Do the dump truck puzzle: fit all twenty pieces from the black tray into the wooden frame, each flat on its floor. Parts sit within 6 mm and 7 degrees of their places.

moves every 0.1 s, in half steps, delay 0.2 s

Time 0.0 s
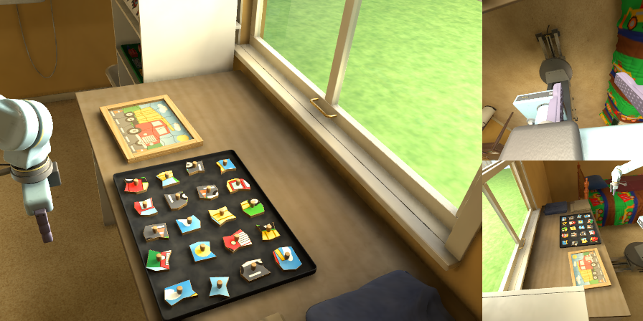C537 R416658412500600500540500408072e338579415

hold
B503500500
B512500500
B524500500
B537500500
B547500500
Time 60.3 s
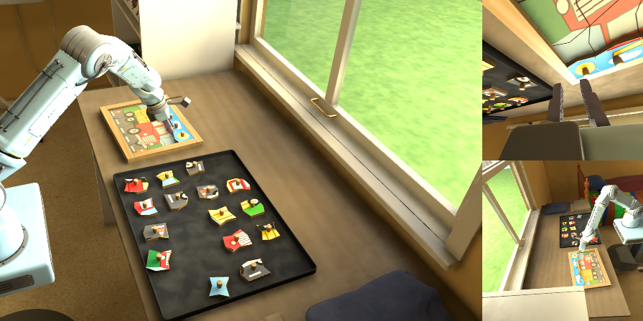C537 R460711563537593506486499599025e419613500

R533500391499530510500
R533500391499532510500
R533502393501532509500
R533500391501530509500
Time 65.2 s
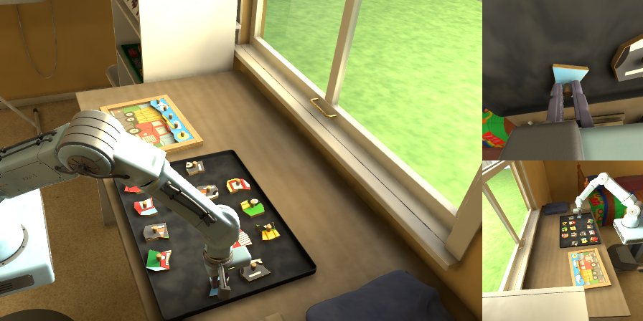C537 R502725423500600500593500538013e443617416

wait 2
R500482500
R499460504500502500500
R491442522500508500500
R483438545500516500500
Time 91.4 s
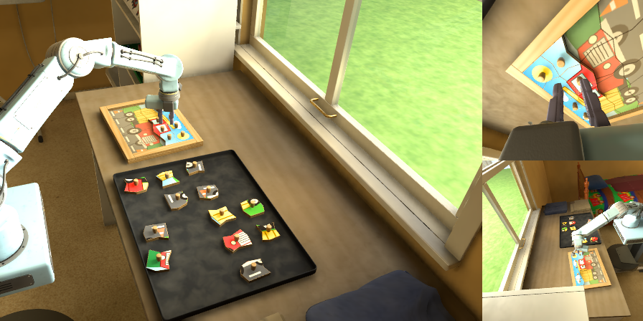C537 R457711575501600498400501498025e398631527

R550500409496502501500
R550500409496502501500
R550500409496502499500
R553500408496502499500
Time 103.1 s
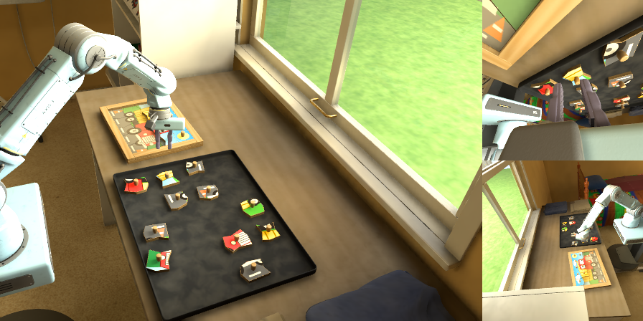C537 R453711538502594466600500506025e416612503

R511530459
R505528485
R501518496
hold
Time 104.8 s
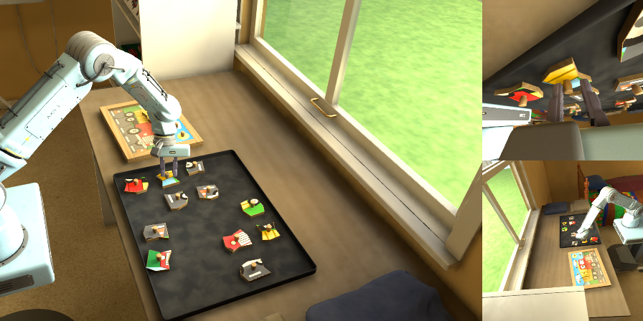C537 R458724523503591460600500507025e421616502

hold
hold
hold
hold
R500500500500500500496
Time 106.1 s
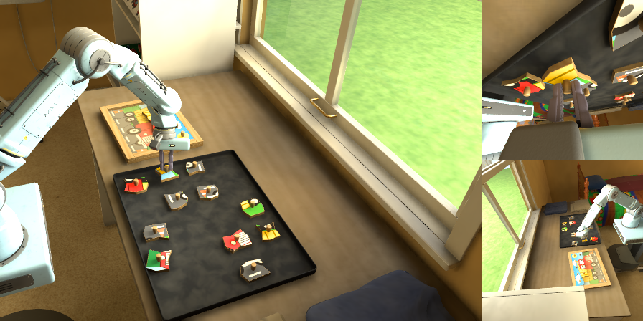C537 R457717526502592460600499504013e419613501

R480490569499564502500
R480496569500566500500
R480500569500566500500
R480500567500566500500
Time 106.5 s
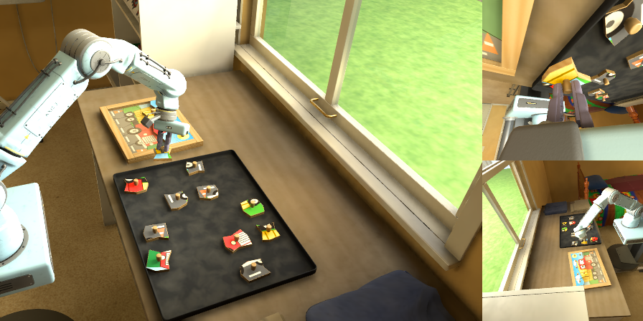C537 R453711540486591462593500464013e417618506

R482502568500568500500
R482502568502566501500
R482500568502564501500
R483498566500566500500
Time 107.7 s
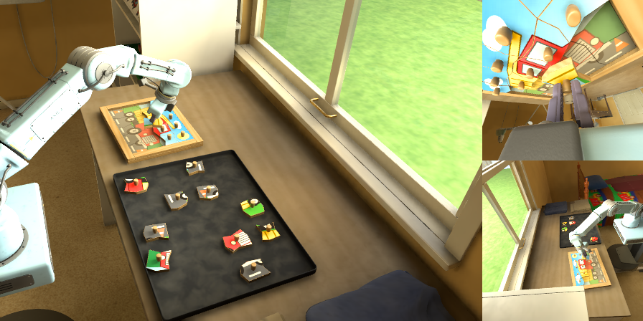C537 R441711585461591511471499404013e414633519

R484500562502566501500
R484500562500566500500
R485500560501566498500
R482500562501566498500
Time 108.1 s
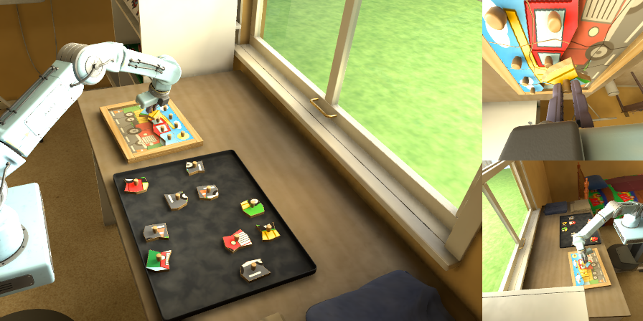C537 R437711600473591531424499435013e403633525

R481504565500566500500
R481508572501562498500
R482514570501542498500
R482520562501522498500
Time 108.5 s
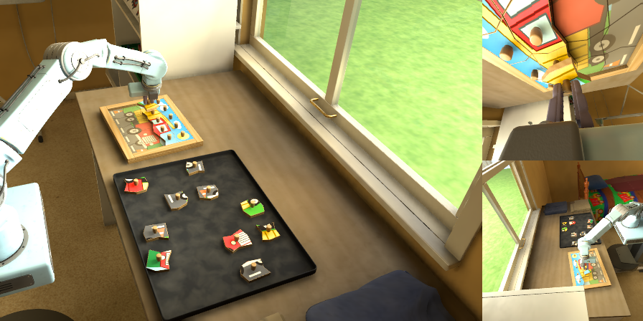C537 R433711613488591539404499474013e394636530

R490526539
R494524517
R501514504
R500508500500500500500
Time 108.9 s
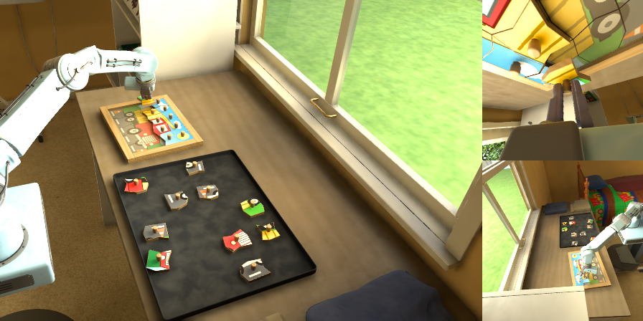C537 R429715625498591540400500494013e390649536

hold
R500500500
hold
hold
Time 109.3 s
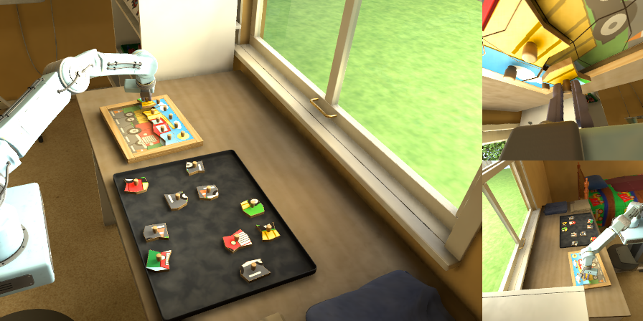C537 R429717626498591541400500494013e390650537

hold
R497502497
R494504494
R492506493
R496508494
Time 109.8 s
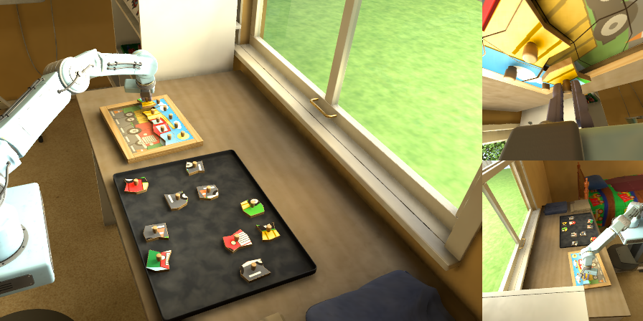C537 R429718626498591541400500494013e389649537

R497510497
R498510499
R500510500
R502510501
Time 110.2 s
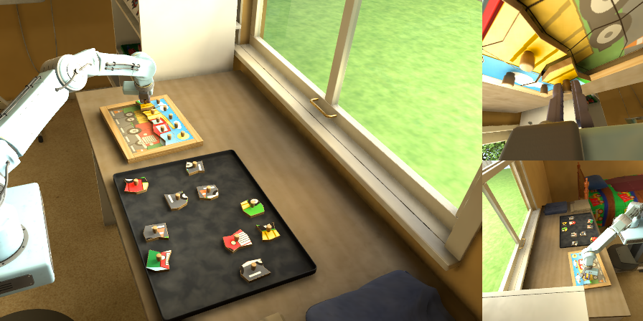C537 R428719625498591541400500494013e389648537

R504510501
R506510502
R504506501
hold
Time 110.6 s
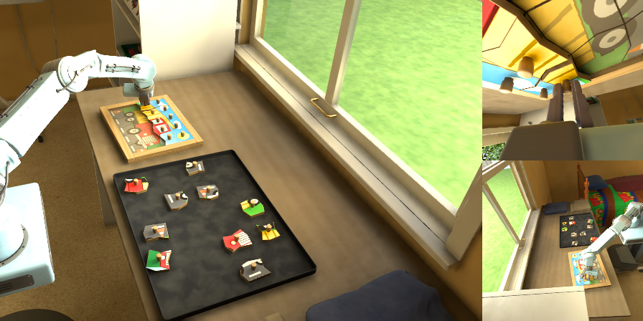C537 R428721625498591540400500494013e389650537

R500502500
hold
hold
R500502500500498500512
hold
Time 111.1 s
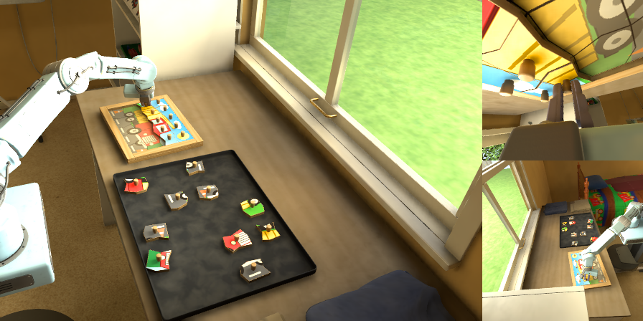C537 R429722625498591541400500494013e390651537

hold
hold
R500498500
R502492501
R504482499
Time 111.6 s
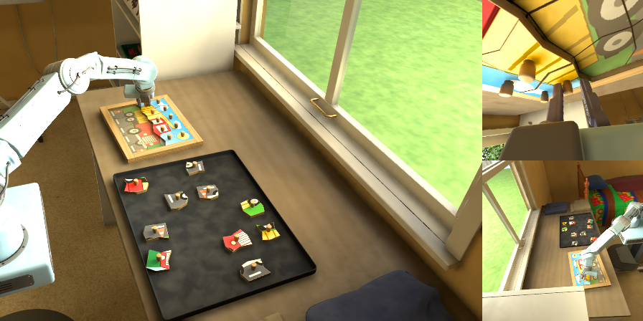C537 R429722625497591541400500493025e390651537

R503468499
R503460484
R509460452498500499500
R516466423
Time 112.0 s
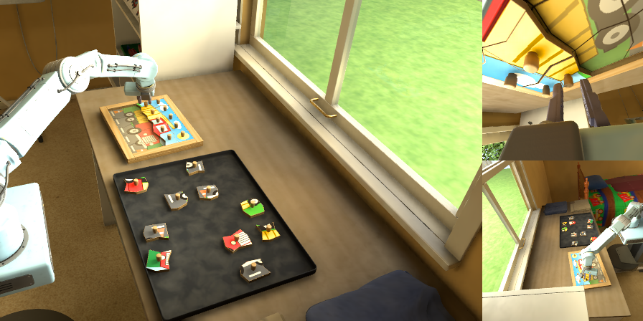C537 R429719625497591541400500494025e390649537

R520478406496500501500
R522490394492500499500
R522498392490500499500
R520500391492500499500
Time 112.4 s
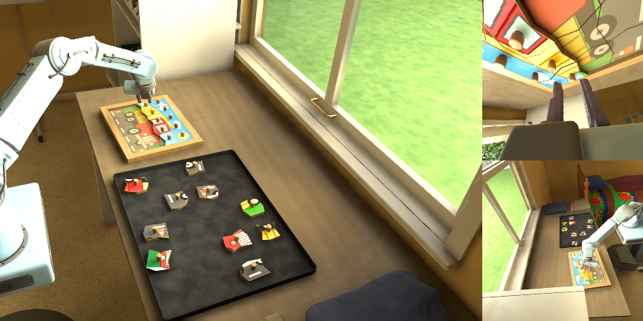C537 R432711610498592539400500494025e388631530

R522502392492500499500
R524500392491500501500
R524500392491500501500
R525502390492500499500
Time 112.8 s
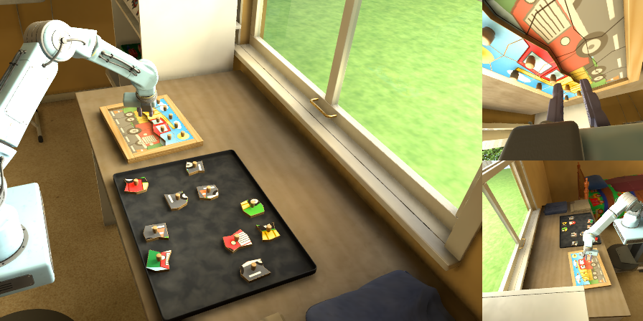C537 R437711586499594534400501493025e390616521

R522502392490500499500
R524502392490500499500
R525500390492500499500
R524500392492500499500
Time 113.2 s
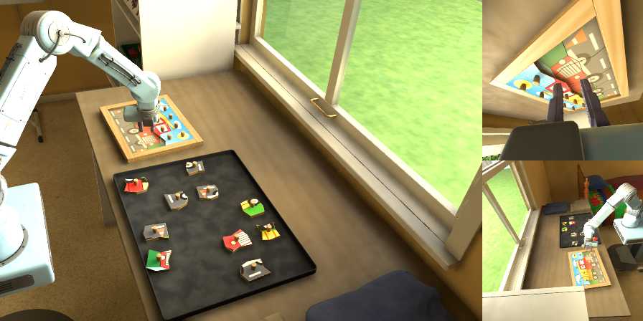C537 R442711563499596528400500493025e394607511

R524500394492500499500
R524502392491500501500
R525502390491500501500
R522500392492500499500
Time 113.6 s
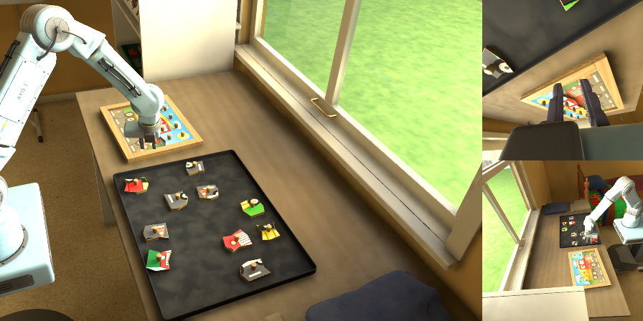C537 R447711539499597522400501493025e399600502

R522500392492500499500
R524500392492500499500
R524502394492500499500
R522500392492500499500
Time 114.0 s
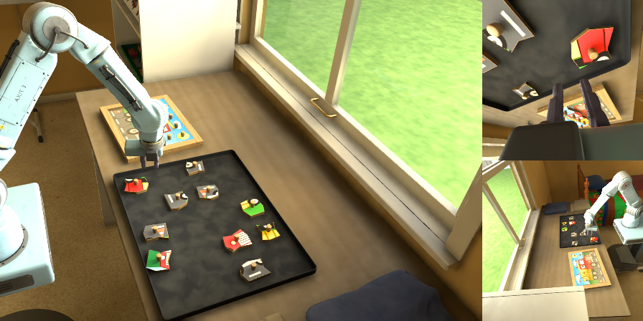C537 R453711512499599516400500493025e405595490

R523500390492500499500
R524500392492500499500
R524500394492500499500
R524500394492500499500
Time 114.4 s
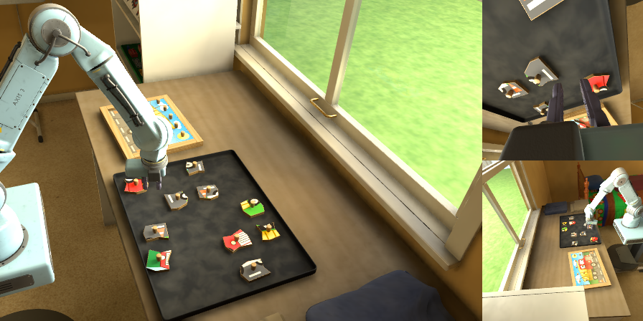C537 R457711491500599511400500493025e410594482

R522500394492500499500
R522502392492500499500
R524508394492500499500
R524514400492500499500
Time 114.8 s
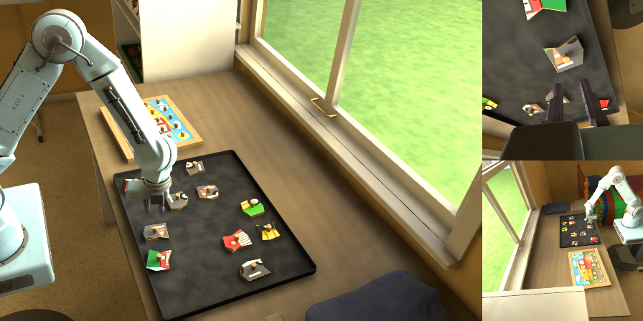C537 R462711467500600505400500492025e415593473

R518524418
R513532439
R509534467
R503528490
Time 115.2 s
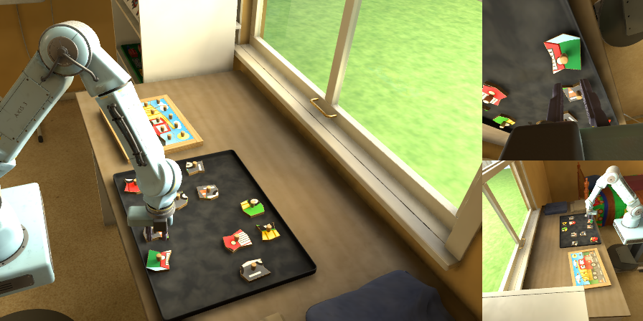C537 R467714446500600500400500492025e423596465

R500516500
R500504500
hold
hold
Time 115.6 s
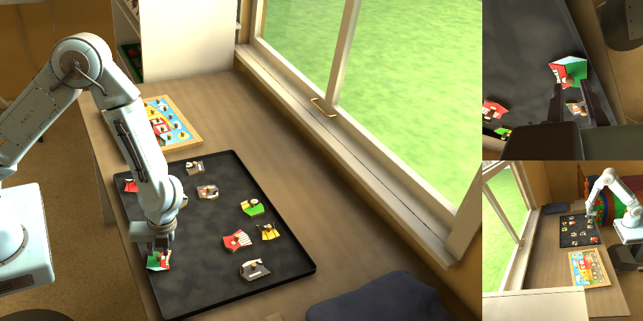C537 R468720442500600500400500492025e429599461

R499504497
R495508496500502500500
R497516497
R498522499
R498520499
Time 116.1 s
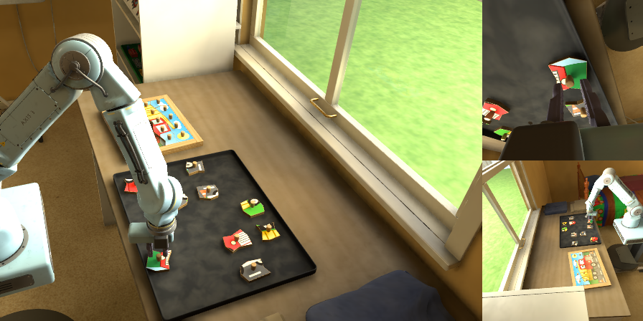C537 R468721441500600500400500493025e429600461

R496514501
hold
hold
R500500500
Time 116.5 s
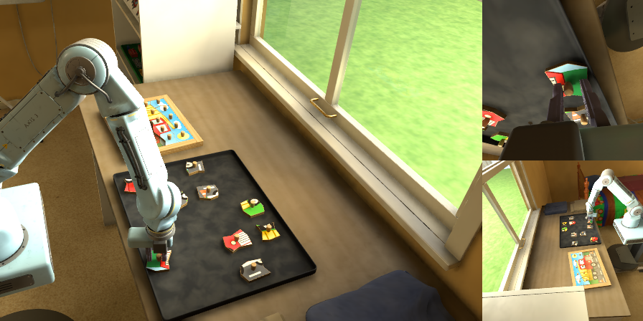C537 R467725441500600500400500493025e432602460

hold
R500500500498500499485
hold
R500500500500500500500
hold
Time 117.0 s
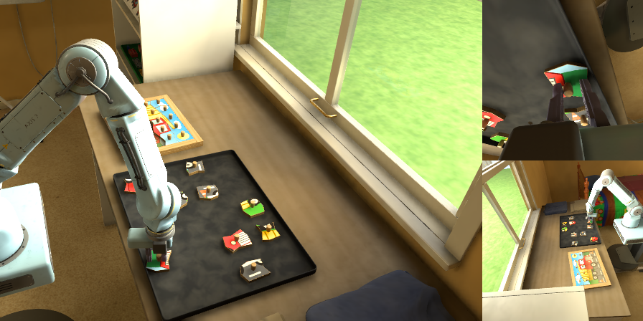C537 R467725441500600500400500493022e432602460

hold
R500500500500500500497
R500500500500500500497
R500500500500500500506
hold
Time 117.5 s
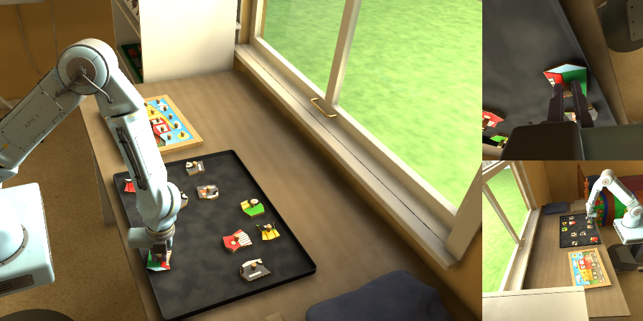C537 R467725441500600500400500493013e432602460

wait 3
R498484499
R499464504500498500500
R495446522500494500500
R492440544500486500500
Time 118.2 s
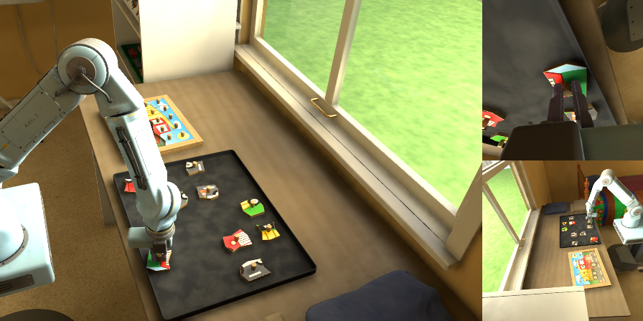C537 R467724441500600500400500493013e431601460

R487454572500472500500
R483474591500458500500
R481490603500450500500
R481496605500446500500
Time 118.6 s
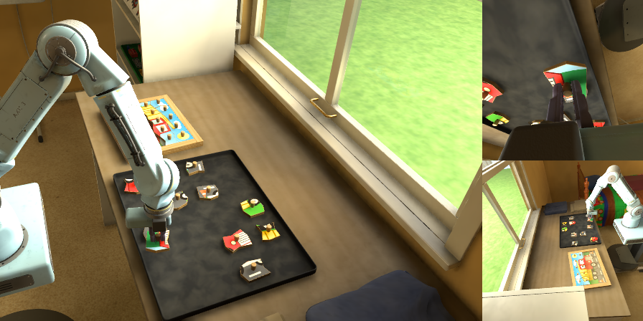C537 R465712450501600500402501481013e420594466

R481498605500448500500
R481500605502448501500
R481500605502448501500
R482500601500448500500
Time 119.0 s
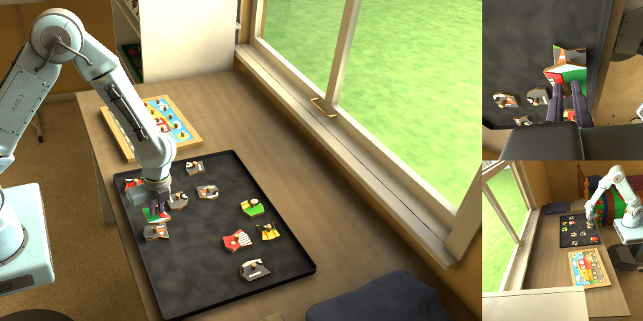C537 R461711473500600500416500445013e414592475

R479500603500448500500
R479500605500448500500
R479500605500448500500
R479500605500446500500
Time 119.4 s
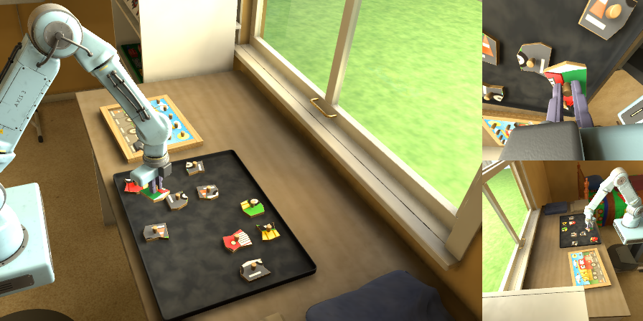C537 R457711496500600500444500417013e409594483

R479500603502446501500
R480500601502448501500
R479500605500448500500
R478500606500448500500
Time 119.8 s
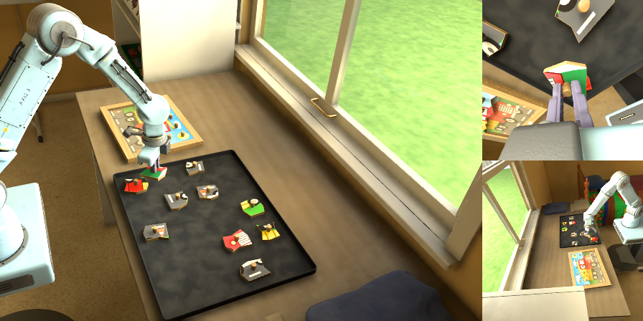C537 R452711519500600500481500402013e407597491

R479500605500448500500
R479500603500446500500
R480504601500450500500
R481508599502458501500
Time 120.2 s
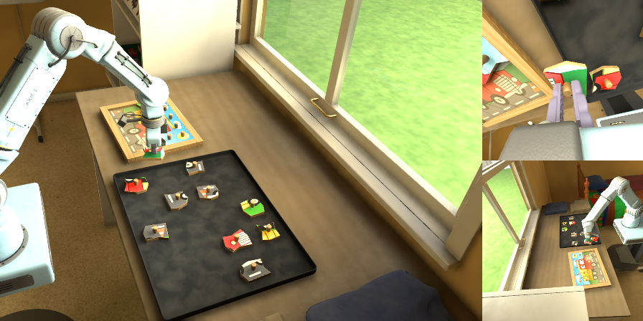C537 R448711542499600500521500402013e406603500

R483518585502472501500
R489526566500486500500
R494528538
R497524516
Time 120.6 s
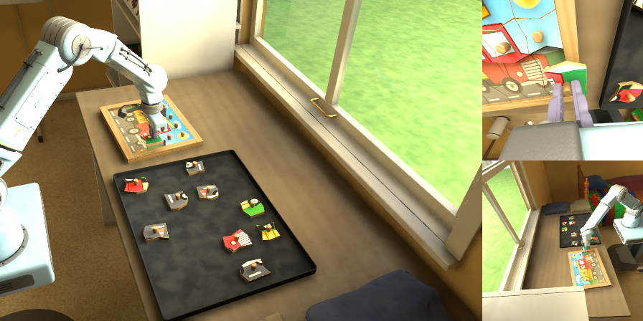C537 R443713562499600500550500413013e406612510

R499514502
R500508500
hold
hold
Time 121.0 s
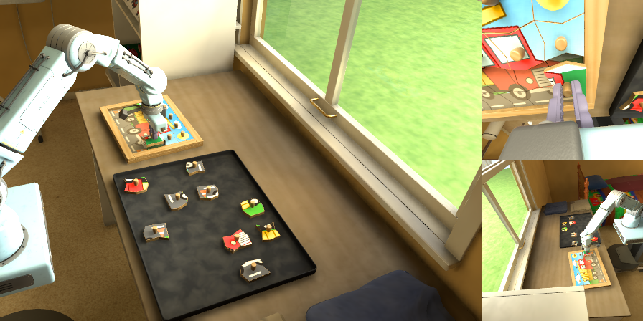C537 R443718568499600499552500414013e406617514

hold
R504500501501500498500
R505502504503502499500
R504506506503502499500
R503510503
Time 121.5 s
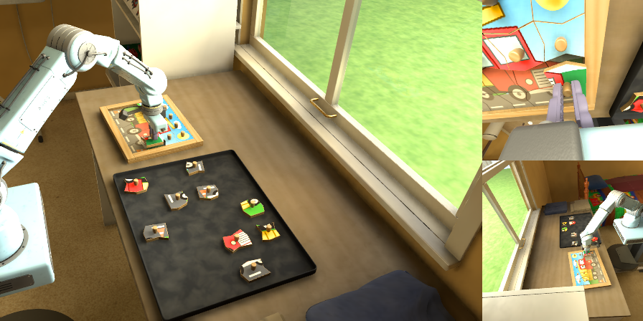C537 R443719568499600500552500414013e406617514

R500510500
R500510500
R500510500
R504510499
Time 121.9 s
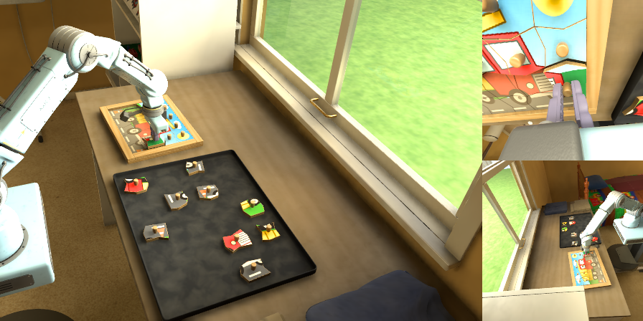C537 R443720568500600501551500414013e407618515

R507508498
R504506499
hold
R500502500
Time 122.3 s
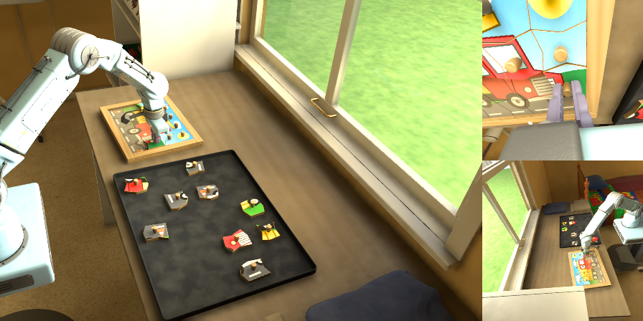C537 R444722568500600501551501414013e408620515

hold
hold
R500502500500500500512
hold
hold
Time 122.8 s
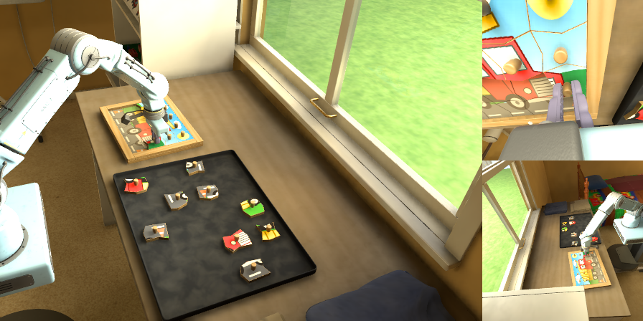C537 R444723568500600501551500414013e408620515

hold
R500498500
R500492500
R499484502
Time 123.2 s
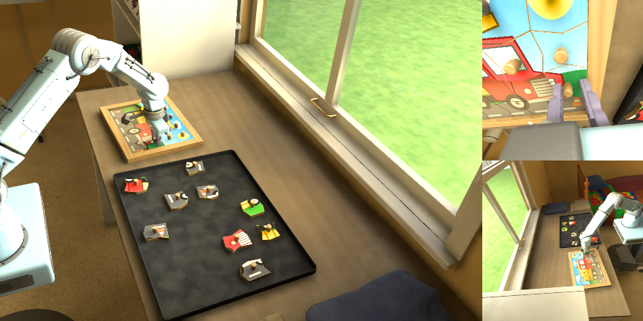C537 R444723568500600501551500414025e408620515

R500470500
R507460490
R525456462
R542462436
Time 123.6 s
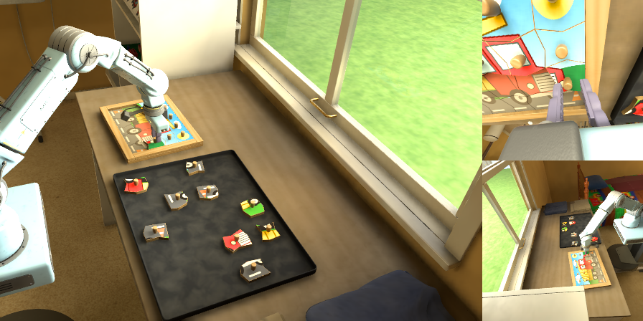C537 R444718568500600501551501414025e407618514

R554474417500498500500
R558490412
R561498408
R561500408498498499500
